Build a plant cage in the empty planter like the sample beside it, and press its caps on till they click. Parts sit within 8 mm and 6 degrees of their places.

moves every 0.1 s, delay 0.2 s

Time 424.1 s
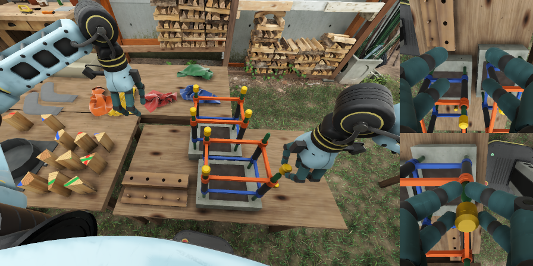C553 R565598294500600500495500400001t519489628i519506626m481519630r481482630e624550246 L449582339500600500505500600036t519526631i519474631m481474631r481526631e392548292

R500517499
R500518499500500501500
R500516499
R500513499
R500508498
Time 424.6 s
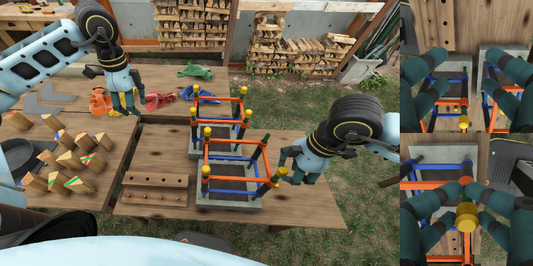C553 R565605294498600500495500400001t519489628i519506626m481519630r481482630e625552245 L449582339500600500505500600036t519526631i519474631m481474631r481526631e392548292

hold
hold
hold
hold
hold
hold
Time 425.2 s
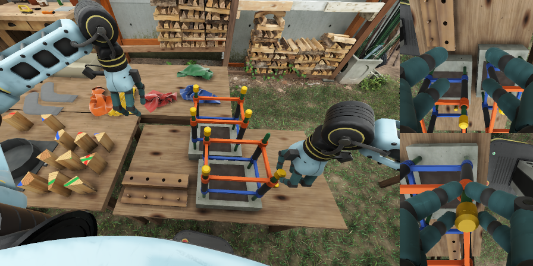C553 R565607294498600500495500400001t519489628i519506626m481519630r481482630e625553245 L449582339500600500505500600036t519526631i519474631m481474631r481526631e392548292

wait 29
R500500499i500501500r500512496
R499502500t500497500i500504501m500492497r500508497
R494508500t500491502i500512504m500500499r500499500
R489516500500500499500t500486503i500518504m500506501r500493501
R487526500500500498500i500516503m500507501r500492501
R487532501m500507501r500492501
R491535500m500504501r500496501
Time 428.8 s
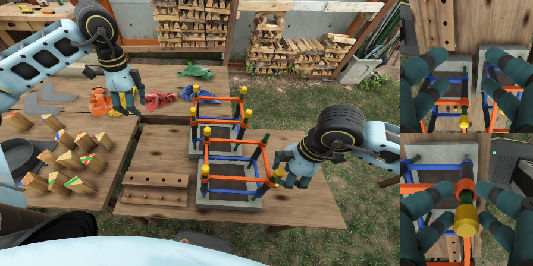C553 R562613295500600500495500400031t519476631i519523630m481524631r481476631e623555248 L449582339500600500505500600036t519526631i519474631m481474631r481526631e392548292

R496534499t500499500r500499500
R499528498e497508503
R501522498e498504502
R500517499m500499500
R500515499
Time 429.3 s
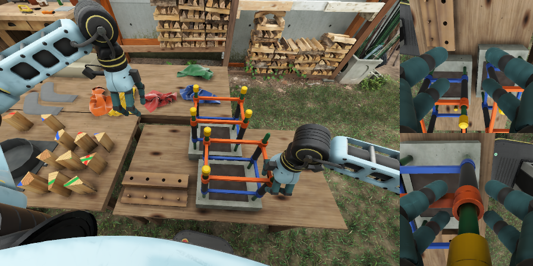C553 R560625295500600500495500400035t519474631i519526631m481527631r481474631e622560251 L449582339500600500505500600036t519526631i519474631m481474631r481526631e392548292

hold
hold
hold
hold
hold
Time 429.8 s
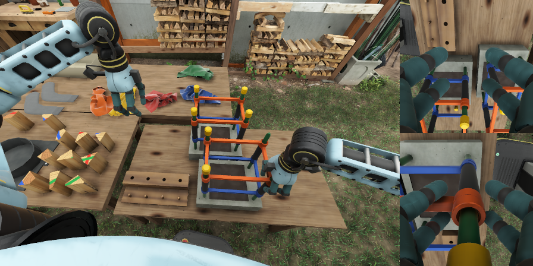C553 R560626296500600501495501400035t519474631i519526631m481526631r481474631e622560252 L449583339500600500505500600036t519526631i519474631m481474631r481526631e393548293

hold
R502504498
R503494498
R503478499
R503463499
R505456497
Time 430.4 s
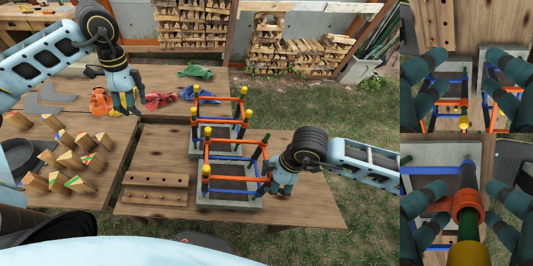C553 R560623295500600500495500400035t519474631i519526631m481526631r481474631e622559251 L449582339500600500505500600036t519526631i519474631m481474631r481526631e392548292

R509460496t500506500i500495501m500493500r500506500
R512470497t500502500i500499500m500497499r500502500
R512479498t500505499i500493499m500492498r500507499
R508489499t500505500i500495500m500494500r500505500
Rm500496500
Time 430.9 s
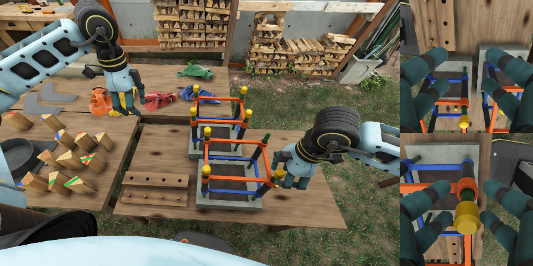C553 R564608294500600501495501400027t519479631i519522631m481520630r481479631e624553247 L449582339500600500505500600036t519526631i519474631m481474631r481526631e392548292

Rt500504501i500496501m500501501r500501501
Rt500503500i500496500m500502500r500499500
Rt500502499i500497499m500495499r500505499
R500499499t500505498i500492497m500488497r500511497
R500496499t500509497i500486495m500481494r500517494
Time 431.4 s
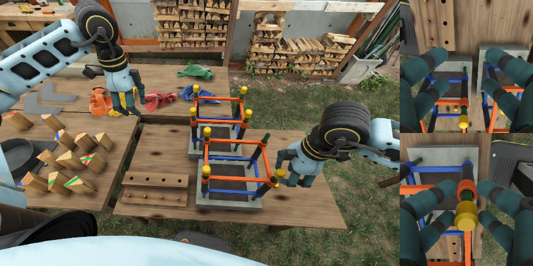C553 R565607294500600500495500400016t519484631i519517631m481520631r481480631e624553246 L449582339500600500505500600036t519526631i519474631m481474631r481526631e392548292

R500493499t500508497
R500493499i500492497r500516494
Rt500494503i500509504m500497500r500504500
Rt500493503
Rm500496499r500506499
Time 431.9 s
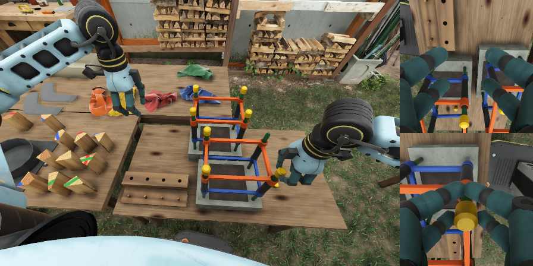C553 R565605294500600500495500400004t519489630i519509629m481518632r481481632e624553246 L449582339500600500505500600036t519526631i519474631m481474631r481526631e392548292

Rm500495499
Rm500494498r500507498
R500503498m500493498r500508498
R501505498t500494500i500507500m500499498r500502498
Rt500489500i500511500m500505498r500496498
R501499499m500506498r500495498
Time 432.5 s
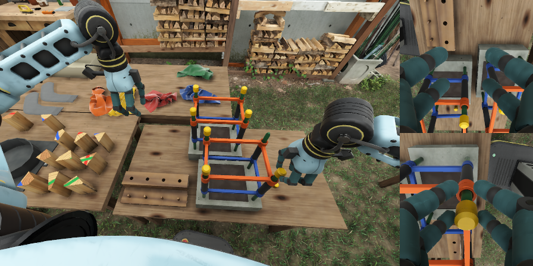C553 R565606294500600500495500400014t519485631i519515631m481519632r481481632e624553246 L449582339500600500505500600036t519526631i519474631m481474631r481526631e392548292

R500488499m500506498r500494499
R504479499500501500500t500497500i500503500m500504500r500495500
R519481501500504500500t500499500
R535493504500507500500m500501501r500498501
R539518508500510500500
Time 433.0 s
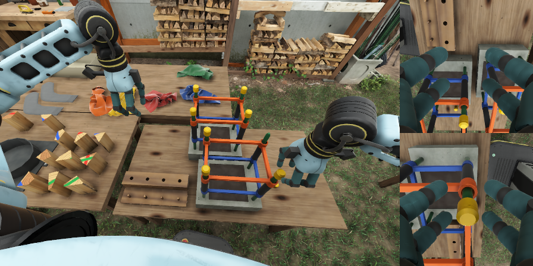C553 R566602294500600501494501400036t519474631i519526631m481526630r481475630e625551244 L449582339500600500505500600036t519526631i519474631m481474631r481526631e392548292

R534541511500510500500
R527557513500510499500
R524562514500510499500e499514501
R523564514500511499500e498513505
R524563514501511499500
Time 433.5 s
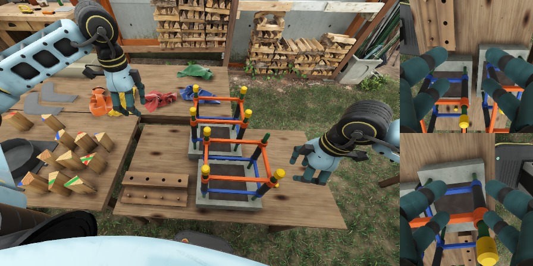C553 R580615299500600500480499402036t519474631i519526631m481526631r481473631e626555239 L449582339500600500505500600036t519526631i519474631m481474631r481526631e392548292

R524563514501510499500
R524563513501510500500
R524564514501510500500
R524564514502510500500 L500500499
R523564514502510499500
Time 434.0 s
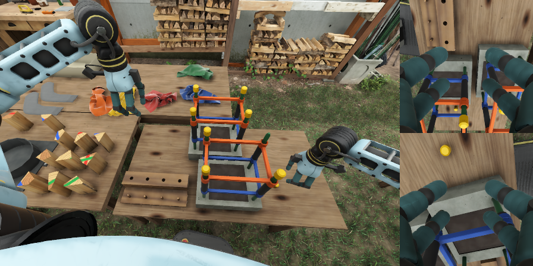C553 R591643306500600499465499406036t519474631i519526631m481526631r481473631e624563243 L449582339500600500505500600036t519526631i519474631m481474631r481526631e392548292

R522563513501511499500
R518562511501510499500e482525522
R512558508501509499500
R507546504502507499500
R502533501501505499500
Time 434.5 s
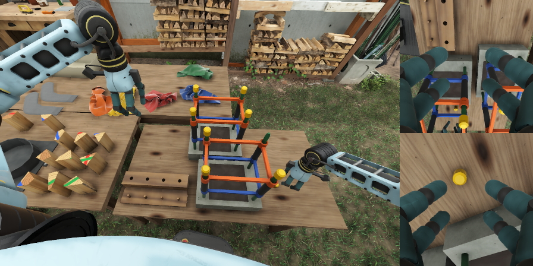C553 R601673312499600499450499413036t519474631i519526631m481526631r481473631e617574252 L449582339500600500505500600036t519526631i519474631m481474631r481526631e392548292

R500518500
R499508500
R500502500501501500500
hold
hold
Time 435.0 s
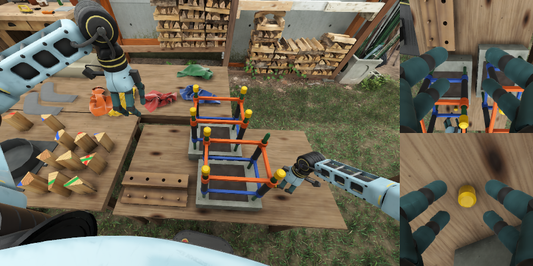C553 R601682313500600499446500416036t519474631i519526631m481526631r481473631e614578254 L449582339500600500505500600036t519526631i519474631m481474631r481526631e392548292

R499508498
R498516498
R498523498
R499526499t500506500i500494500m500494500r500507500
R499523499t500502500i500497500m500498500r500503500
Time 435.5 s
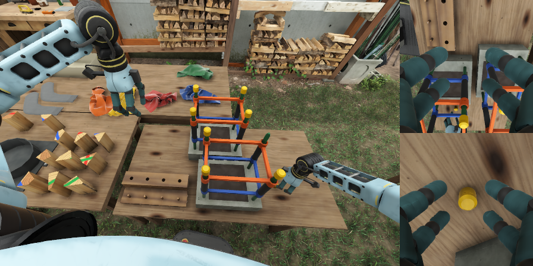C553 R601685313500600500445500416036t519474631i519526631m481526631r481473631e612581255 L449582339500600500505500600036t519526631i519474631m481474631r481526631e392548292

R499519499t500504499i500492498m500493498r500508498
Rt500505500i500495500m500495500r500506500
Rt500504500i500495500r500505500
R500500499t500504501i500497501m500502501r500499501
Rt500504500i500497500r500498500
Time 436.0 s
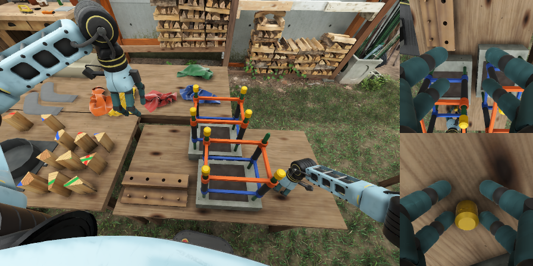C553 R601694313500600500445500416023t519480631i519519631m481520630r481481631e607586257 L449582339500600500505500600036t519526631i519474631m481474631r481526631e392548292

Rt500502499i500496498m500495498r500506498
R500498499t500506497i500490496m500487496r500513496
R500489499t500508497i500486495m500482495r500518494
R499477499m500484495
R496462500500498500500
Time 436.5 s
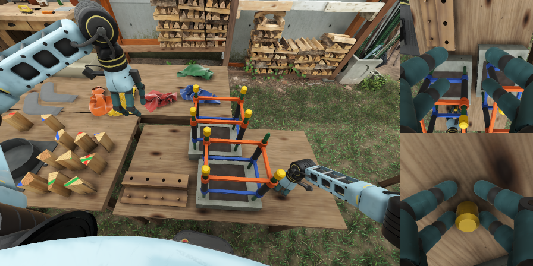C553 R601693312500600500446500416005t519488629i519509628m481519630r481483631e608585257 L449582339500600500505500600036t519526631i519474631m481474631r481526631e392548292

R492450501500495500500i500498499
R488442502500493500500t500498501i500502501m500489497r500511497
R484438503500491500500t500495502i500508503m500495499r500505499
R481437504500491500500t500496501i500506502m500493498r500508498
R480437506499490500500t500501499i500499499m500487495r500514495
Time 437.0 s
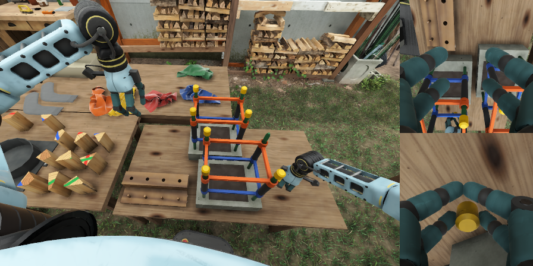C553 R598675313500600501450501413000t519489629i519505627m481519631r481483631e617574252 L449582339500600500505500600036t519526631i519474631m481474631r481526631e392548292

R480437508499490500500t500505498i500493497m500484494r500516494e506476503
R479437510499490501500
R479437510499491501500m500485495
R479438509499491501500i500498499
R479438509499490500500t500498501i500502501m500489497r500512496
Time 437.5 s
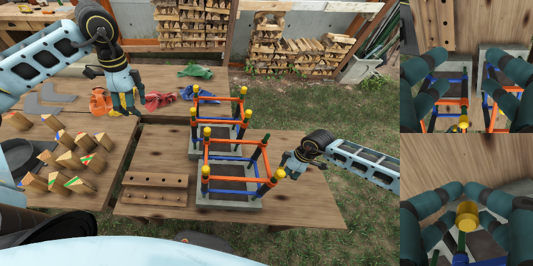C553 R590647317501600501463501407000t519491628i519504627m481519631r481483631e620564252 L449582339500600500505500600036t519526631i519474631m481474631r481526631e392548292

R479438509499490500500t500494502i500508503m500495499r500505498
R478437510500490500500t500496501i500506502m500493498r500508497
R478437510500490500500t500502499i500499499m500487495r500513495
R479437510499491500500t500505498i500493497m500484494r500516494
R478440510499491500500e489478521
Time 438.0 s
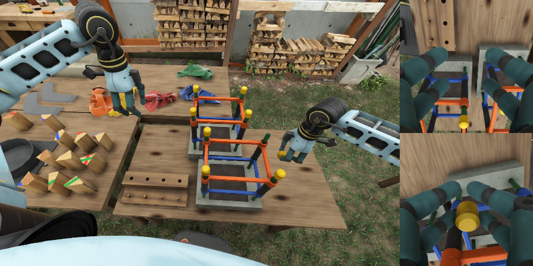C553 R581620321501600501477501403007t519486629i519510629m481520631r481483631e619556256 L449582339500600500505500600036t519526631i519474631m481474631r481526631e392548292

R476450514499491500500
R474463519500491500500t500501500i500498499
R476480519500492501500
R481493516
R490501509500497500500
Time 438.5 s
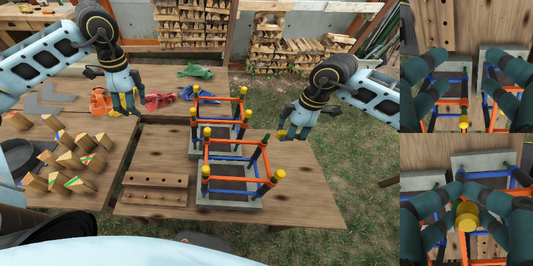C553 R569598329500600500492500400000t519490628i519504626m481519631r481483631e613549266 L449583339500600500505500600036t519526631i519474631m481474631r481526631e392548292

hold
hold
hold
hold
R500499499
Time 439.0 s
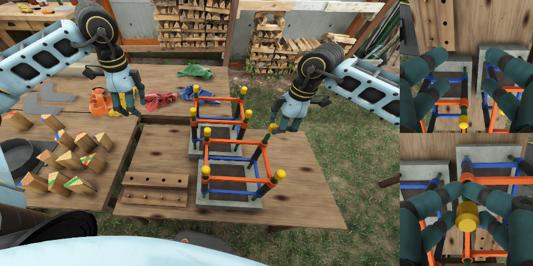C553 R567598331500600500495500400000t519490628i519504626m481519631r481483631e611549269 L449582339500600500505500600036t519526631i519474631m481474631r481526631e392548292

R500500499
R499506499501500500500
R499513499502500501500
R499517499
R500518499
R500516499
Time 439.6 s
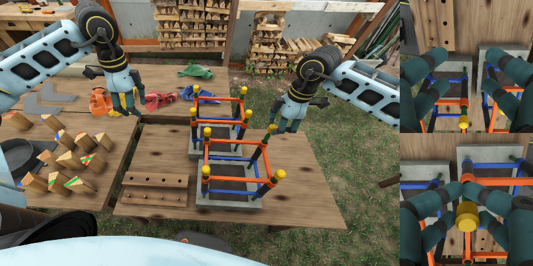C553 R566601331500600501495501400000t519490628i519504626m481519631r481483631e611551268 L449583339500600500505500600036t519526631i519474631m481474631r481526631e392548292

R500513499
R500508499
hold
hold
hold
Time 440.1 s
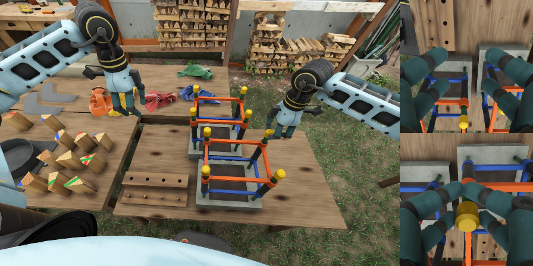C553 R566607332500600502495502400000t519490628i519504626m481519631r481483631e611553268 L449583339500600500505500600036t519526631i519474631m481474631r481526631e392548292

Ri500499500m500485495
R500502498t500497501i500504502m500490497r500510497
R496508499t500489502i500514504m500499499r500499499
R491516499499500500500t500485503i500520504m500506500r500492500
R489527499t500487502i500518503m500507500r500491500
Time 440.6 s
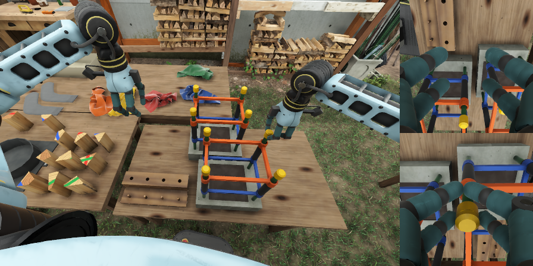C553 R566607332499600502495502400005t519487629i519508628m481519631r481482631e611553268 L449582339500600500505500600036t519526631i519474631m481474631r481526631e392548292

R490534499m500507501r500492500
R493535499m500503500r500496500
R497533498500501500500m500501500r500499500
R500527498
R500521498
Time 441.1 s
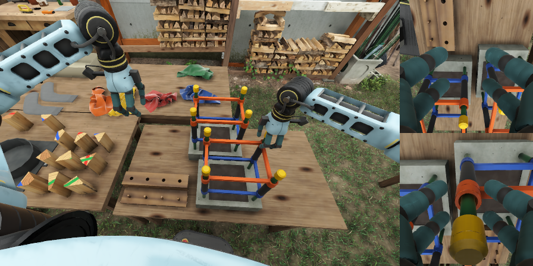C553 R562621332500600500494500400035t519474631i519526631m481526631r481473631e609559270 L449583339500600500505500600036t519526631i519474631m481474631r481526631e392548292

R500517499
R500514499
R501514499
R502513499
R503513499
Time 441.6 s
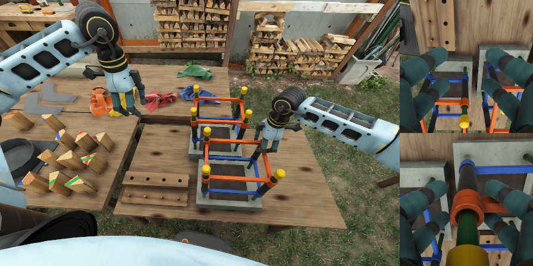C553 R562626333499600501494501400036t519474631i519526631m481526631r481473631e609561272 L449583339500600500505500600036t519526631i519474631m481474631r481526631e393548293

hold
hold
hold
R502504498
R502493498
R502477499
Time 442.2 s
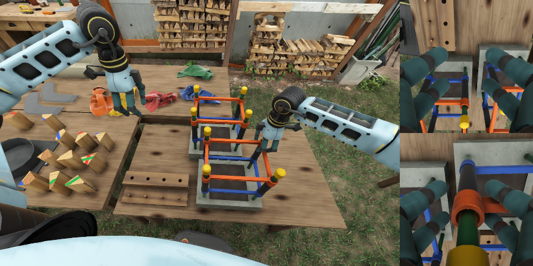C553 R562626333500600501494501400036t519474631i519526631m481526631r481473631e608561272 L449583339500600500505500600036t519526631i519474631m481474631r481526631e393548293

R503462499
R506456497
R510460495t500506500i500494500m500495500r500506500e506480496
R512470496t500502500i500498500m500498500r500502500e505486496
R512479498t500505499i500492499m500493499r500507499e503489498
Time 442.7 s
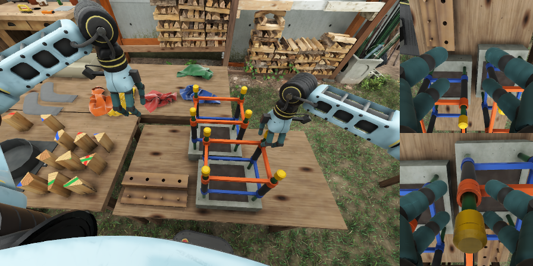C553 R564612331500600501494501400034t519475631i519525631m481525631r481475631e610555269 L449582338500600500505500600036t519526631i519474631m481474631r481526631e392548292

R508489500t500505500i500495500m500496500r500505500e501496499 Le501499501
Ri500495500m500496500
Rt500504500i500496500m500496500r500504500
Rt500504500i500496500m500501500r500504500
Rt500502499i500497499m500497499r500503499
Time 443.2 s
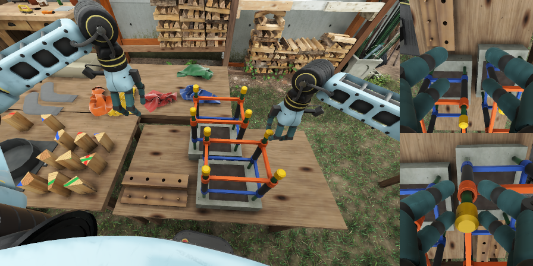C553 R567607331500600500494500400019t519482631i519518631m481520631r481481631e611552268 L449582339500600500505500600036t519526631i519474631m481474631r481526631e392548291

R500499498t500504498i500493497m500491497r500509497
R501496499t500507497i500488495m500485495r500513495
R501493499m500485495r500514495
R500492499
R500495498
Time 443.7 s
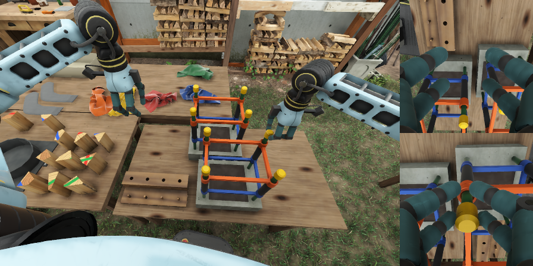C553 R567606331500600500494500400001t519490628i519507627m481519631r481482631e611552268 L449582339500600500505500600036t519526631i519474631m481474631r481526631e392548292

Ri500499500r500513495
hold
hold
R500503499
R500506498
R500505498500499500500t500496501i500504501m500491497r500508497
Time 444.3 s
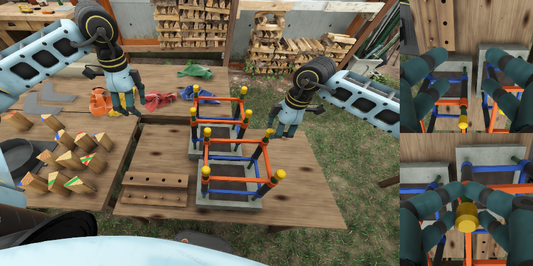C553 R567605331500600500494500400000t519491628i519505627m481519631r481482631e611552268 L449582339500600500505500600036t519526631i519474631m481474631r481526631e392548292

R500499498t500489502i500514503m500500499r500499499
R501487499t500485503i500520504m500506500r500492500
R503476497500500500500t500490502i500515503m500505500r500495500
R514468487t500483501i500520502m500516501r500483501
R527465476t500480501i500522501m500521501r500479501
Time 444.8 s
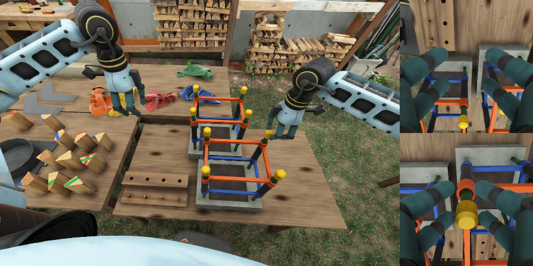C553 R568602331500600500494500400030t519476631i519523631m481524631r481476631e611551268 L449582339500600500505500600036t519526631i519474631m481474631r481526631e392548292

R538465466t500483500r500483500
R542467460m500510500
R542470459 L501499498500500500500
R539473461
R531479469r500499500
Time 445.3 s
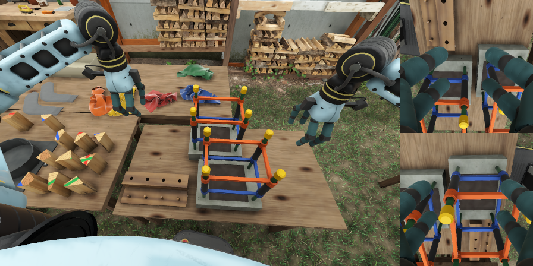C553 R582589318500600501494501400068t519457631i519542631m481542632r481458631e621547253 L449582339500600500505500600036t519526631i519474631m481474631r481526631e392548292

R521485478
R512492488
hold
R501499498
hold
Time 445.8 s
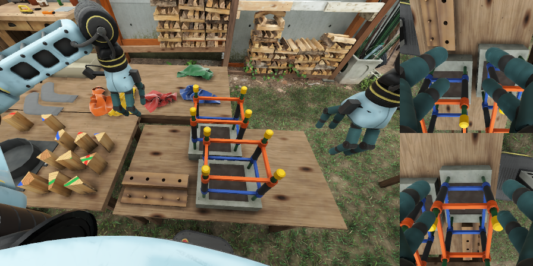C553 R591583310500600500494500400069t519457631i519543631m481542632r481457631e625546243 L449582339500600500505500600036t519526631i519474631m481474631r481526631e392548292

hold
hold
hold
hold
hold
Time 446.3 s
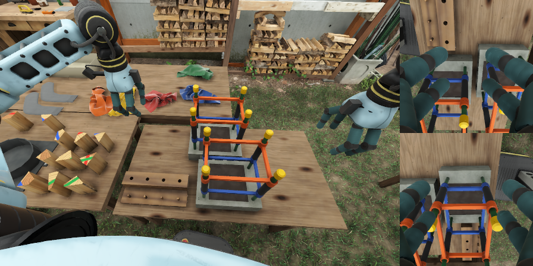C553 R591582310500600500494500400069t519457631i519543631m481542632r481457631e625546243 L449582339500600500505500600036t519526631i519474631m481474631r481526631e392548292

hold
hold
hold
hold
hold
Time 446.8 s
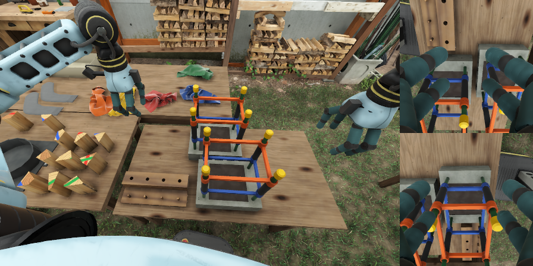C553 R591582310500600500494500400069t519457631i519543631m481542632r481457631e625546243 L449582339500600500505500600036t519526631i519474631m481474631r481526631e392548292

done
